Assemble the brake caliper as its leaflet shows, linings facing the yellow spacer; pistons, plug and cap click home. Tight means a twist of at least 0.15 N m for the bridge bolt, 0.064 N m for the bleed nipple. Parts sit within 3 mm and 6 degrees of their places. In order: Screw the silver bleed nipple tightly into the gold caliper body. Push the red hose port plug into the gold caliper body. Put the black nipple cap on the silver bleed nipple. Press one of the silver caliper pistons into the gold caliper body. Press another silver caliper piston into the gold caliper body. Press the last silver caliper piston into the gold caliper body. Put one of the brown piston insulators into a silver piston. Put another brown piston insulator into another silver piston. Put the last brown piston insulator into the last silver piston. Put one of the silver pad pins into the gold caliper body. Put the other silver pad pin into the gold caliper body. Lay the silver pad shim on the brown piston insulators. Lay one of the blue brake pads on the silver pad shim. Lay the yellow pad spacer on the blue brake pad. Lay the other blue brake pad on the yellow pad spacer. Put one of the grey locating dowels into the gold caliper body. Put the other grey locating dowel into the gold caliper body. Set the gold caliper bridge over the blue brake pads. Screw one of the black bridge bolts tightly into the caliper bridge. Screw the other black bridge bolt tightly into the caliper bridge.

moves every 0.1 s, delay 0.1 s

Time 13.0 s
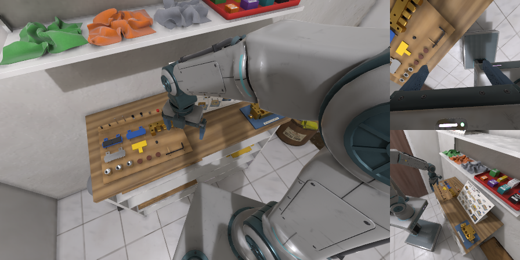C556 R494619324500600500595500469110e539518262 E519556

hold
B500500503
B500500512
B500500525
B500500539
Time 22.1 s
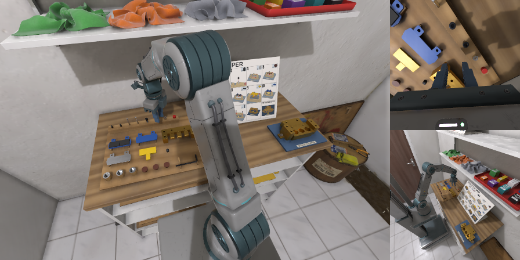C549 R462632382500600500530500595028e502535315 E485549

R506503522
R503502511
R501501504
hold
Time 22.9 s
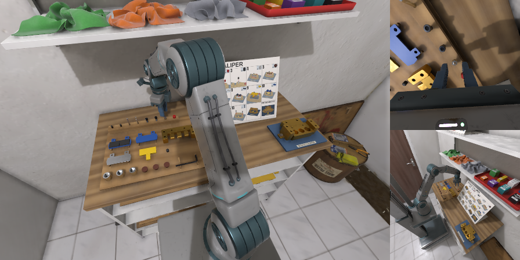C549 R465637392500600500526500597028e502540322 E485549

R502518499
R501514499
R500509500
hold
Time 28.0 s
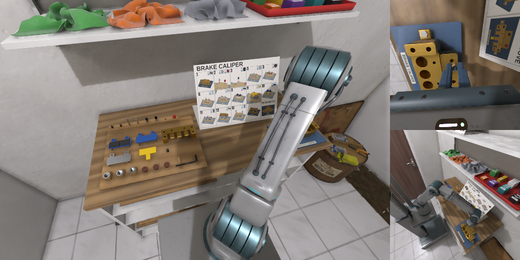C549 R615636386500600500471500596011e564544323 E485549

R499503495
R500504498
R500505499
R499506500
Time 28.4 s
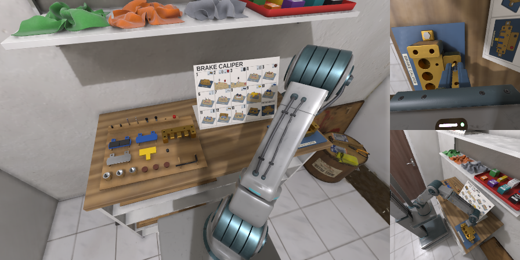C549 R615638384500600500471500596011e564543322 E485549

R500506500
R500506500
R500505500
hold
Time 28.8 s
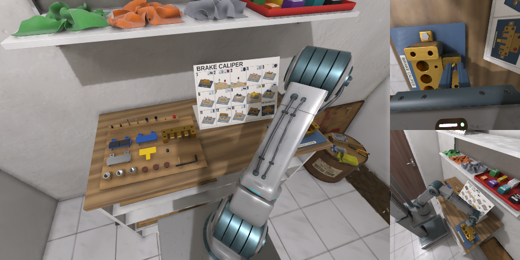C549 R615640384500600500471500596011e564544323 E485549

hold
R500502500500523500500
R500502500500546500500e488502511
R500502500500558500500
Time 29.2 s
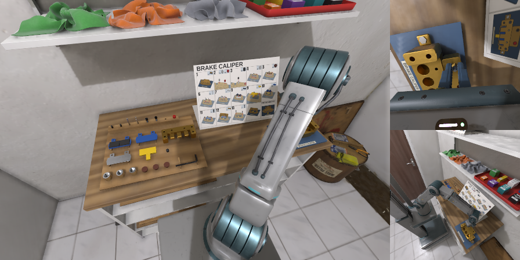C549 R615640384500600500491500600011e564544323 E485549

R500502500500559500500
R500502500500559500500
R500502500500558500500
R500502500500558500500
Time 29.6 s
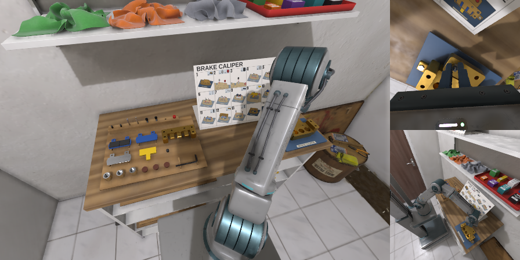C549 R615641384501600500567500574011e558545328 E485549

R500502500500559500500
R500502500500559500500e486508514
R500502500500559500500
R500502500500559500500
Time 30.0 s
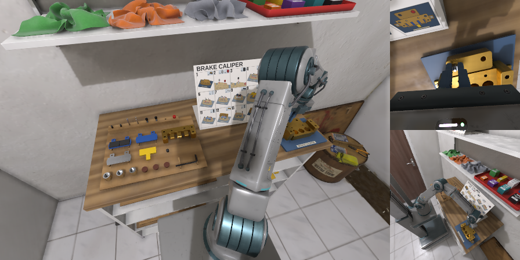C549 R615640384501600500600499501011e553547332 E485549

R500502500500559500500
R500502500500558500500
R500502500500558500500e487511514
R500502500500559500500
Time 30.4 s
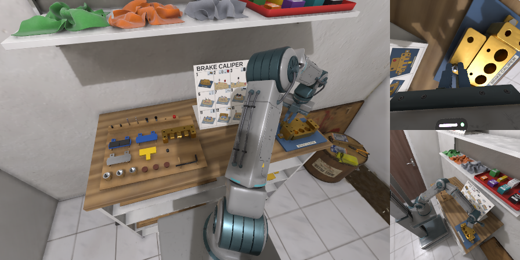C549 R615640384501600500568499427011e548550337 E485549

R500502500500559500500
R500502500500559500500
R500502500500559500500
R500502500500559500500e488515513
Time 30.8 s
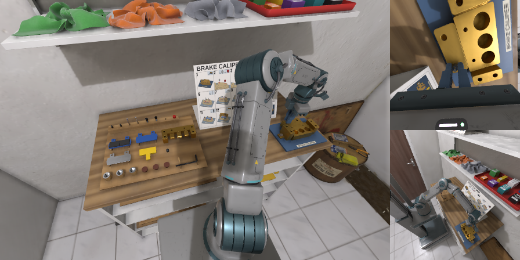C549 R615640384500600500492500400011e543554342 E485549

R500502500500559500500
R500502500500558500500
R500502500500558500500
R500502500500559500500e489517513
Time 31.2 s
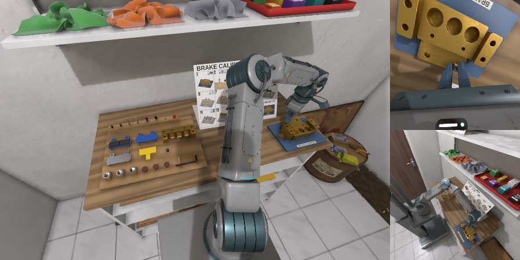C549 R615640384500600500421500439011e539559346 E485549

R500502500500559500500
R500502500500559499500
R501502500500555499510
R501502500500536500500
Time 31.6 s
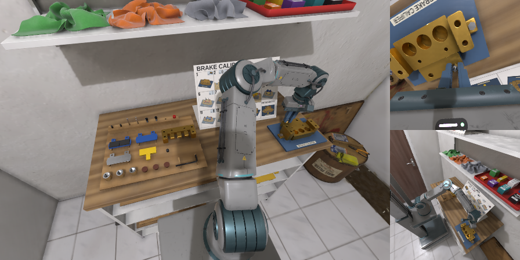C549 R615640384500600500401500517011e535565351 E485549

hold
R500500500
hold
hold
hold
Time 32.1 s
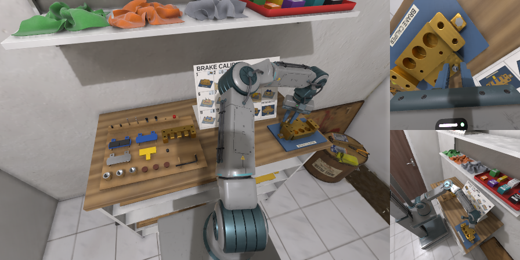C549 R615641384500600500407500538021e534568352 E485549

R500500500500478500500e501497498
R500500500500456500500
R500500500500445500500
R500499500500444500500
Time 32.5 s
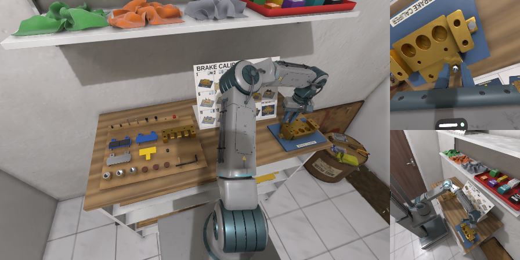C549 R615641384500600500401500489021e536564350 E485549

R500500500500443500500e507487491
R500499500500443500500
R500500500500444500500
R500499499500444500500
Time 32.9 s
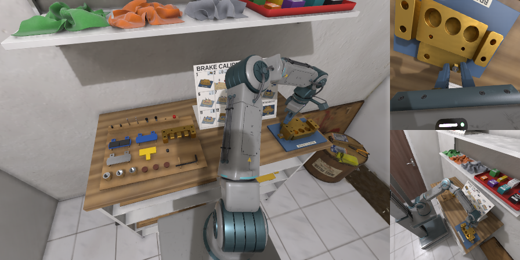C549 R615641384500600500432500427021e538560347 E485549

R500500499500444500500
R500499500500444500500e509489490
R500500501500444500500
R500500500500444500500
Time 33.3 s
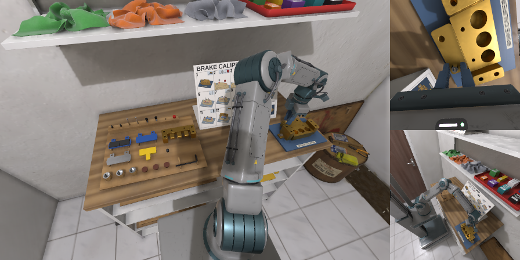C549 R615641384500600500505500400021e543555342 E485549

R500500500500444500500
R500499500500444500500
R499499500500444500500e510493490
R500500500500444500500
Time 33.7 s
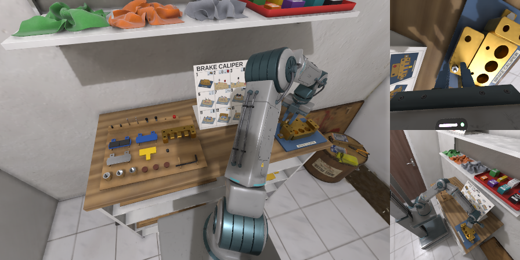C549 R615641384500600500576500435021e548550337 E485549

R499500500500444500500
R500500500500444500500
R500499499500444500500
R500500500500444500500
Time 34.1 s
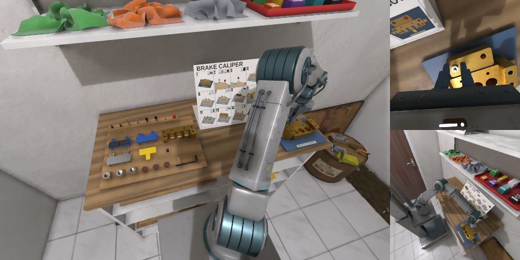C549 R615641384500600500600500509021e552547333 E485549

R500500500500444500500
R500500500500443500500e510496492
R500499500500443500500
R500500500500444500500
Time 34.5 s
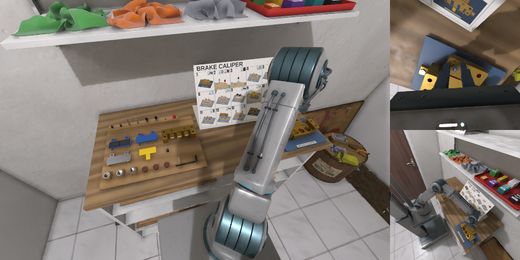C549 R615641384500600500562500579021e557546329 E485549

R500500500500444500500
R500500500500448500500
R500499500500466500500
hold
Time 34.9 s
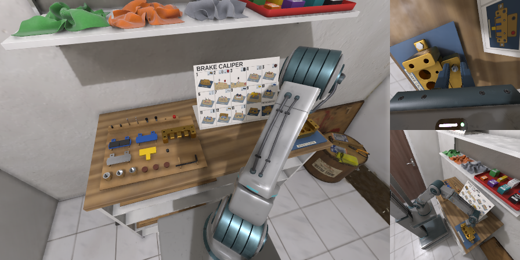C549 R615641384500600499491501600021e562544325 E485549

hold
R500500500500500500479
hold
hold
